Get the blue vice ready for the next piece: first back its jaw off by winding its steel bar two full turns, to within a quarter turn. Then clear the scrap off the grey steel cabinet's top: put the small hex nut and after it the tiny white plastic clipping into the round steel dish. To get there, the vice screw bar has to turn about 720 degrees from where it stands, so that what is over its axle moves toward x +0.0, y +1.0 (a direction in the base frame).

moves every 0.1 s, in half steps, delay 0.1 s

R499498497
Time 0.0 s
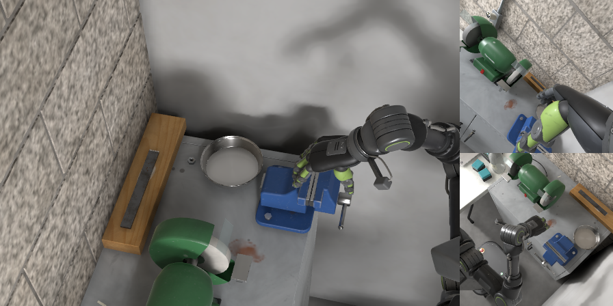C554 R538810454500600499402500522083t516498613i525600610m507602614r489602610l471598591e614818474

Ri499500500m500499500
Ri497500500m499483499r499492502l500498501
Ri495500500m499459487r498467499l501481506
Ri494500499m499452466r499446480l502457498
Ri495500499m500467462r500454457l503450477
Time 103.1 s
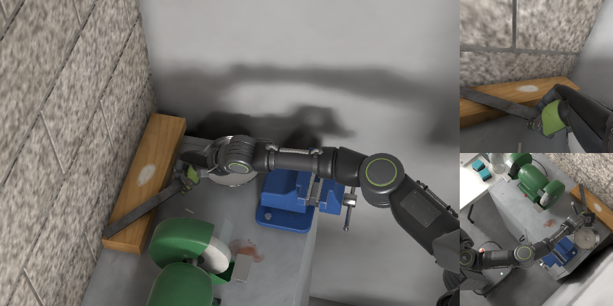C554 R462869496459586471446503584010t516532613i519567613m506551561r488547555l474545551e569821463

R509498518507504493500
R509498516505504493500
R509500516503502495500
R507500515503502495500
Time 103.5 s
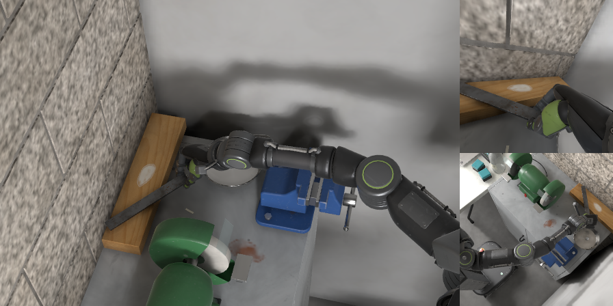C554 R464869500464590475448502585010t516532613i519567613m506551561r488547555l474545551e567820461

R507500515
R508500513502502497500
R506498509
R503498502503502499500
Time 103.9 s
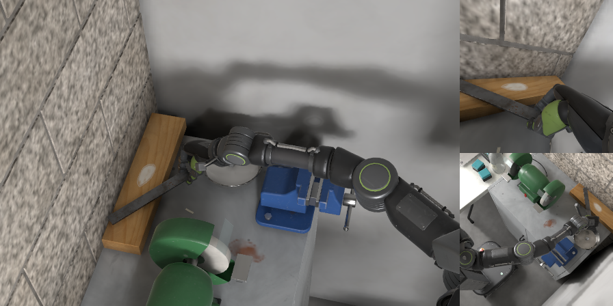C554 R465870504466591477449502586010t516532613i519567613m506551561r488547555l474545551e566821460

hold
hold
hold
R501498498500500500500t504518494i502487497
Rt500501500i500499500
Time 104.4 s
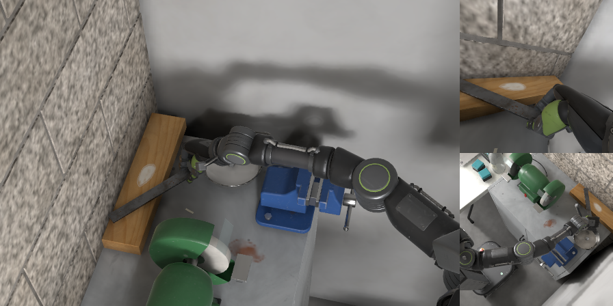C554 R465870504465591478449502586010t516532613i519567613m506551561r488547555l474545551e566821460

Rt500499500i500501500
Rt500498500i500501500
Rt500498500i499501500
R502498497t500498499i499503500
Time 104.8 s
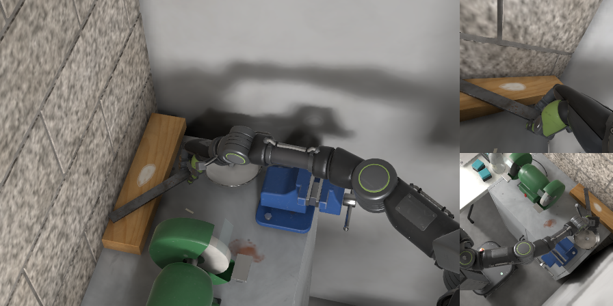C554 R465870504465591478449502586014t516529614i518569613m506551561r488547555l474545551e566821460

Rt501493499i499509500m500499504r500499503l500500502
Ri499510500m500500503l500499503
Rt500496500m500500507r500498504l500498503
Ri500504500m500500504r500500505l500500503
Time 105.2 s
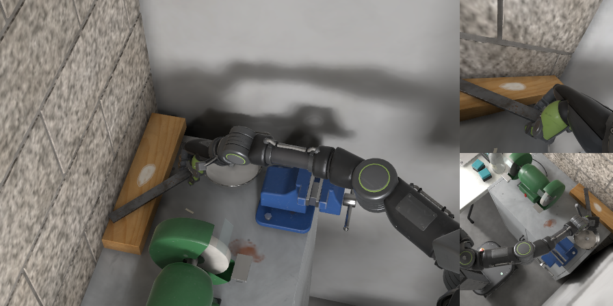C554 R465870504465591478449502586023t517523613i518575613m507550565r488546558l474544553e566821460

Ri500501500m500501503l500500503
Rm500500502r500501504l500500504
R501496498504500501500m500500503
R499494497513498502500
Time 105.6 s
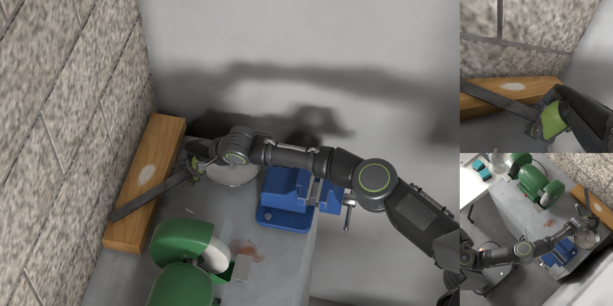C554 R465870504465591478449501586023t516524613i518575613m507550569r488546563l474544558e566821460

R499490497524498504500
R498488496533496505500
R498488496540496505500e518486512
R493490495542496507500
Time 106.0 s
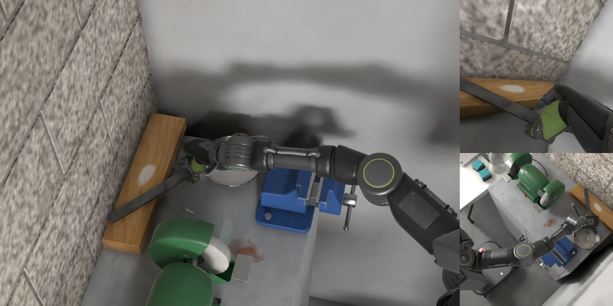C554 R464869504463593496447483583023t516524613i518575613m506550570r488546564l474544558e569818463

R489490502542496507500
R483490508540496505500
R479492510535496505500t500501500
R478494511528498505500
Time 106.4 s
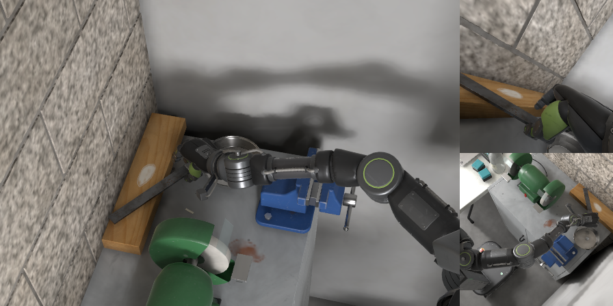C554 R461867506460590519446461575023t516523613i518575613m506550570r488546564l474544558e568818461

R477494513523498506500
R474496514517498504500
R474498514515498503500
R472496512513500502500
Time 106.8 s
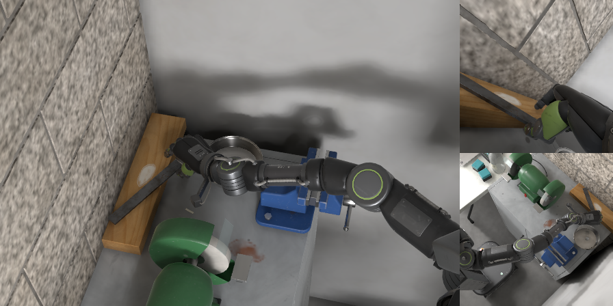C554 R457867509458586528446451569022t516524613i518575613m506550570r488546564l474544558e564820458

R477496509511500502500
hold
hold
R501496498
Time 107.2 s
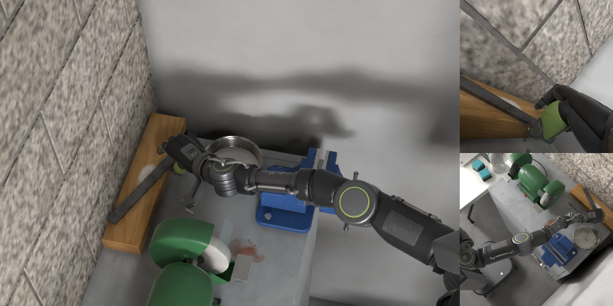C554 R453867511457584533447447566022t516524613i518575613m506550570r488546564l474544558e558825452

hold
hold
hold
Rt500497501i499505500
Rt500490501i499513499
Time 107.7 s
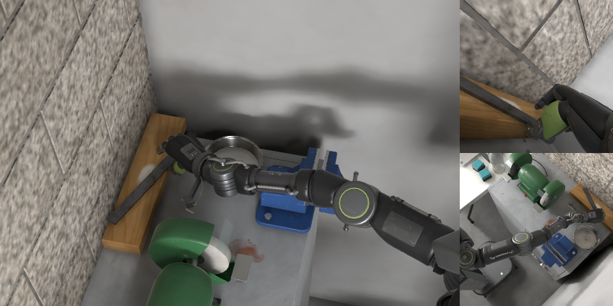C554 R453866511457584533447447566023t516523613i518576613m506550570r488546564l474544558e558825452

Rt500481501i499520497
Rt500478500i500520496
Rt500483499i500514497
hold
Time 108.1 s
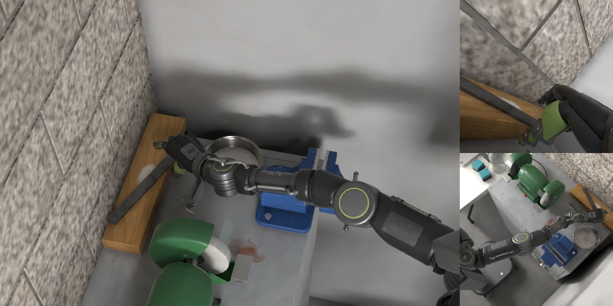C554 R452866511457584533447447566055t516502614i517596610m507550570r488546564l474544558e558825452

Ri500504499
hold
Rt501502500i500499501
R502490497t501507499i500493502
R502480497501500498500t501510495i500490498
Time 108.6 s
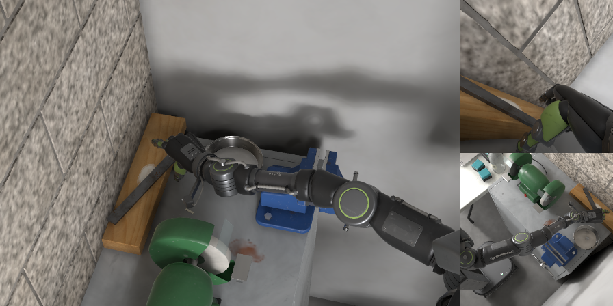C554 R452866511457584533447447566056t516501614i517597610m507550570r488546564l474544558e558825452

R504474491498498496500t500510492i500490494
R507474483496496492500t502512486i502490487
R511482473493494488500t501512487i502491489
R514492466493494485500t501511491i502491493
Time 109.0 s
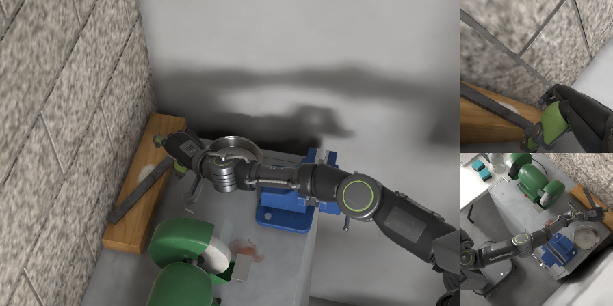C554 R453862509460587530443451566033t518517601i519582600m507550570r488546564l474544558e560820454

R516502465491494484500t500510496i501491498
R518508466491494484500t500503499i500498499
R517510468490492483500t501507498i501494499m500500499r500500498l500500499
R517510468490494483500t500501500i500498500m500500501r499500500l501500500
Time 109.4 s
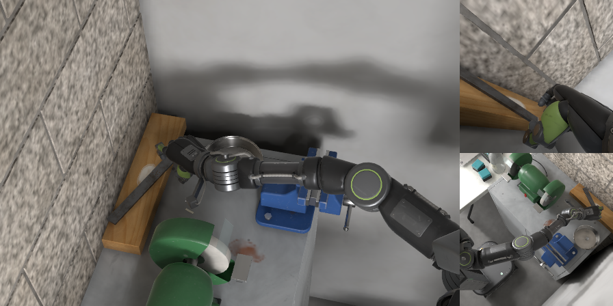C554 R456864503468592523436461566022t518525597i520576597m507550570r488546563l474544558e563817457

R517510468490494483500t500502500l501500500
R517512468492494483500i500499500m500500501r500500501l500500501
R519510469491494484500t501505498i501493498m500500498r500500499l500500499
R517512468490494483500t500501500i500499500m500500499r501500500l499500500
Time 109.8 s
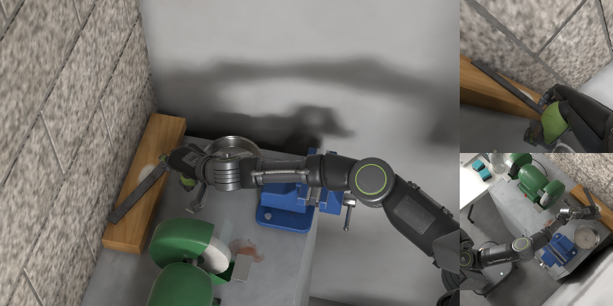C554 R460867497478596516429472565017t518527597i520572597m507550571r488546563l474544558e565815458

R517512468488494482500
R516512470489494480500m500500501r500500501
R516512470488494482500
R518512471486496481500i500501500e497510498
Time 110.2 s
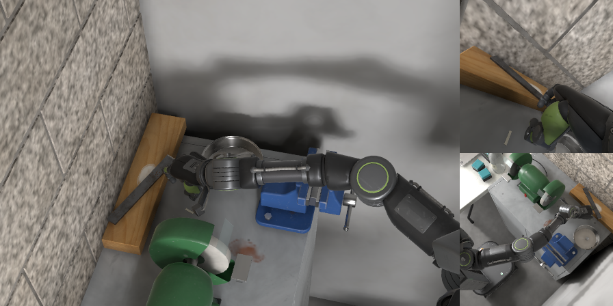C554 R462869492487599509425484564017t518528597i520572597m507550570r488546564l474544558e565815458

R518514471488496482500
R516516472489496485500
R514518473491496489500
R511518476492498490500
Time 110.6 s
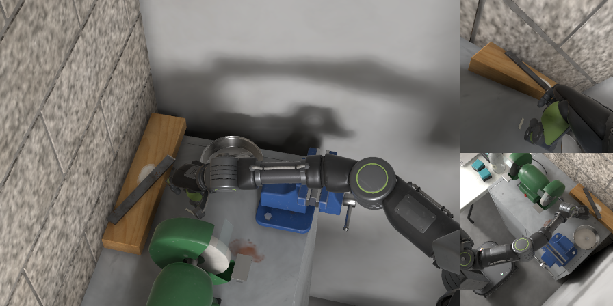C554 R466873486499600500422499563018t518528597i520573597m507550571r488546564l474544558e564816458

R510512482
R505506489
hold
hold
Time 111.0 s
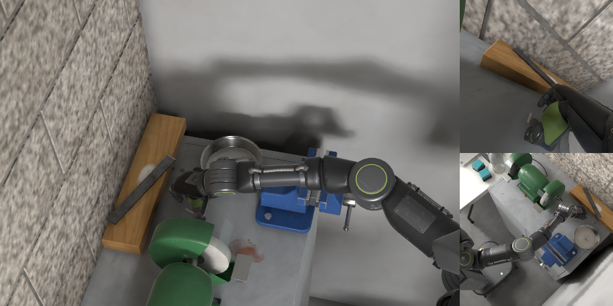C554 R467875484502600498422502562018t518528597i520573597m507550571r488546564l474544558e564816458

R503514495
R503528492
R503536492
R502528494
R502522497
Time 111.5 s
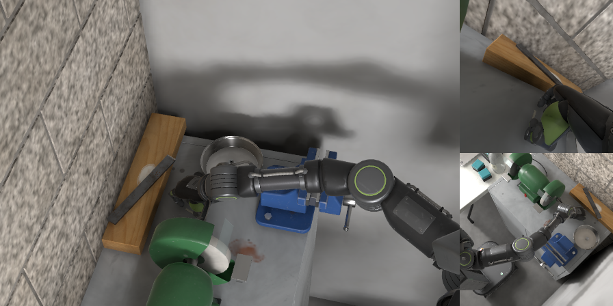C554 R467880483502600498422502562018t518528597i520573597m507550571r488546564l474544558e563818458

R502516497
R501510498499500497500
R501510498499500497500
Ri500500501
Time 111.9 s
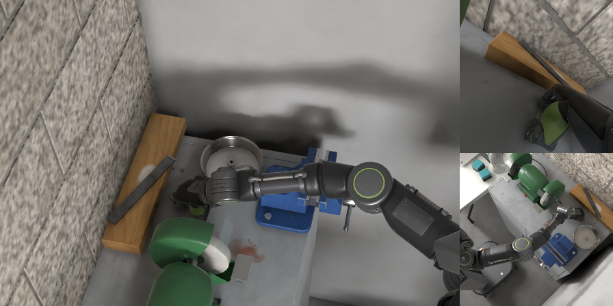C554 R467882483501600498422502562018t518528597i520573597m507550571r488546564l474544558e563819457

hold
hold
Rt500505501i500496501
hold
hold
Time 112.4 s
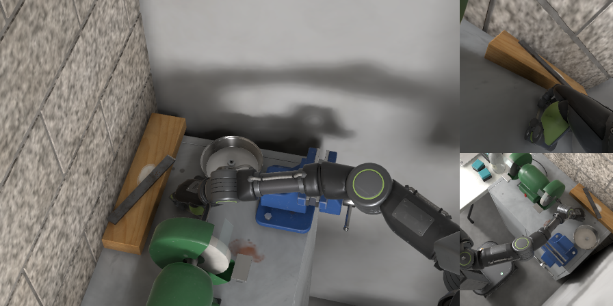C554 R467882483501600498422502562014t518530597i520571597m507550571r488546564l474544558e563819457

Rt500503500i500496500
Ri500495500
Rt500502500
Rt500502501i501496500
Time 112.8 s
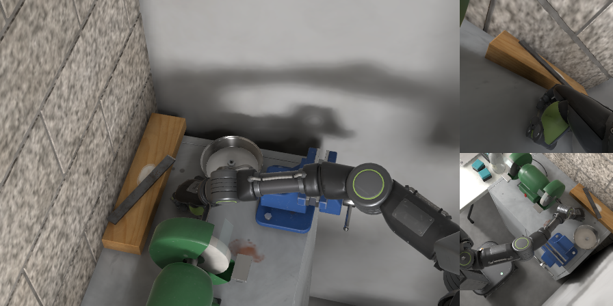C554 R467882483502600498422503562010t518532597i521567597m507550571r488546564l474544558e563819457

Rt500500499i500499500r500500499
Rt501502499i501497499m500500498r500500498l501500498
Rt501503498
Rt501504499i501496499m500500497r500500498
Rt500504499m500500497r500500498l501500498
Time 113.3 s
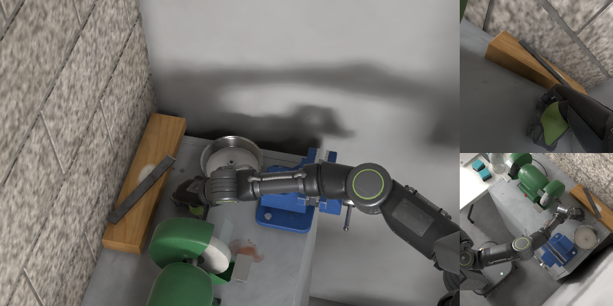C554 R467882483501600498422502562010t519532597i521567597m507550569r488546562l474544556e563819457

Rr500500498
hold
Ri500495498m500500497r500500498l500500498
R501508498
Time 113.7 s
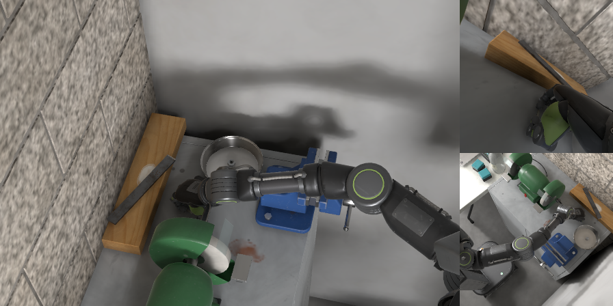C554 R467882483501600498422502562009t519533597i522567597m507550566r488546560l475544555e563819457

R501496498
R503482499m500500498r500500498l500500498
R502466504503498502500
R505454511504496508500
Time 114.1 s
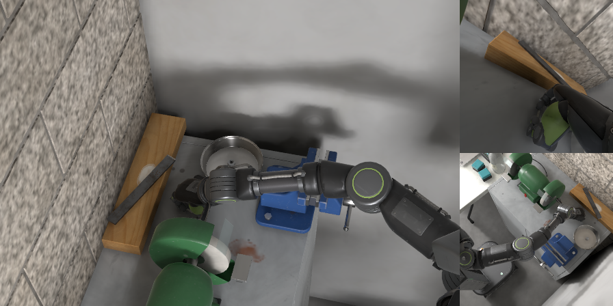C554 R467880483502600498422503562010t518532598i521566597m507550563r488546558l475544552e564817458

R506446523507492515500t501504497m500500498r500500498l500501499
R506442541513488521500
R510440563517484524500e550492537
R522444578523482523500e555500540
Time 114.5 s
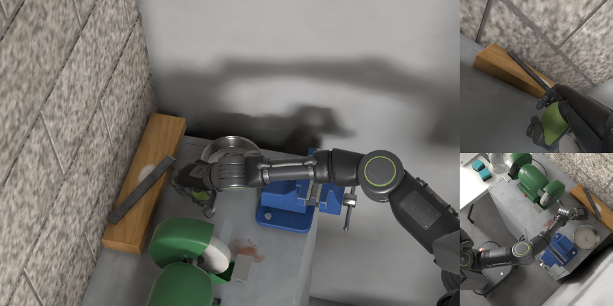C554 R467871489492600504418491557010t518532598i521566597m507550561r488546556l475545551e568814461

R536452590526484515500
R547460590528484505500
R560476587527486492500
R567490580527488482500
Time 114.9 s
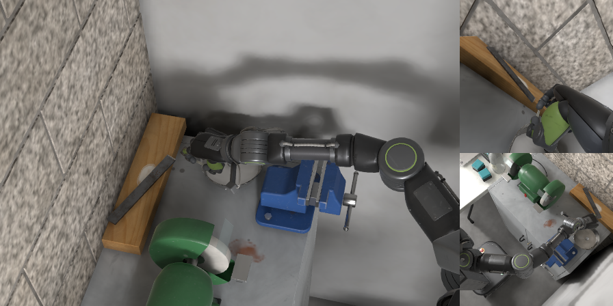C554 R476862509484596521413476543010t518532598i521566597m507550561r488546556l475545551e581814469

R571508570525492474500
R568520556521494469500
R559538538518496466500
R546550524514496469500
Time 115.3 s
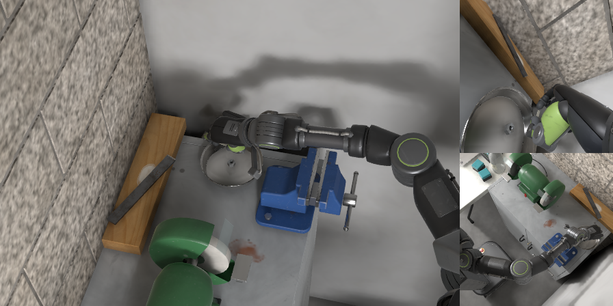C554 R488864520498594534408485536010t518532598i521566597m507550561r488546556l475545551e585814470

R532556510511496473500
R521552502508498481500
R509540497504498491500e493516500
R505528496501500496500
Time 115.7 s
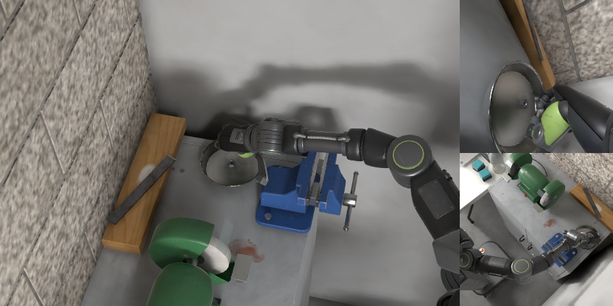C554 R494876522512591540406498533010t518532598i521566597m507550561r488546556l475545551e583816470

R501514498
hold
hold
hold
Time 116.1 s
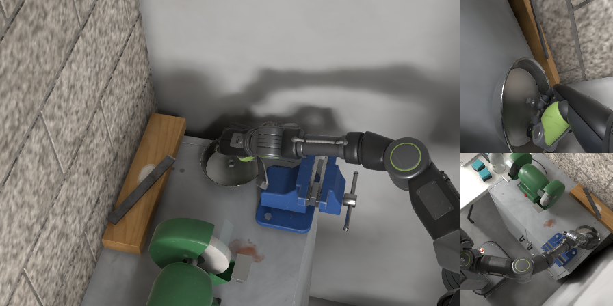C554 R494877522513591540406499534009t518532597i521566597m507550561r488546556l475545551e583817470

hold
R501492498t501503498i500497499r500501499l500501500
R502482497t500501500i500499500r500501500l500501500
R504468491499498504500t500499500i500501500r500499500l500499500
R507456483498494511500t500498500r500499500l500499500
R514440469495490518500t500497500i500502500
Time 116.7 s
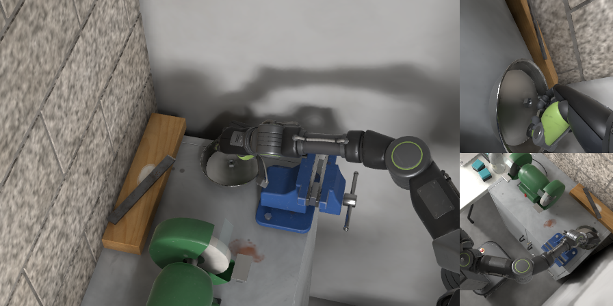C554 R494874522511591539406498533010t518532597i521567597m507550561r488546556l474545551e586815471

R524426458493488524500t500494500i499507500m500499504r500500503l500500502
R533412445492486529500t500490501i498512501m500500505
R537404438493484532500t500488502i498514501m500500505l500499505
R539400432494482530500m500500505r500500504
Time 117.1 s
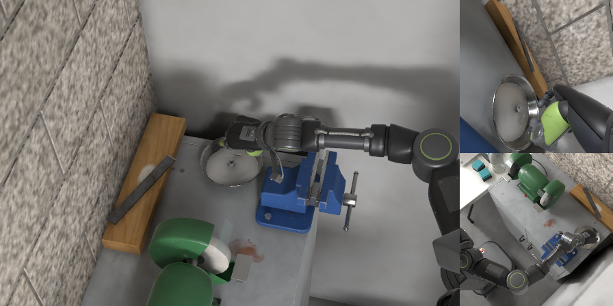C554 R498860514493593536405483525022t518524598i520575598m507550565r488546558l474544553e604817475

R539400432495480528500m500500505
R538406434500480524500r500500503l500500502
R536412437503480521500r500500502l500500502
R529430447506482516500r500500502
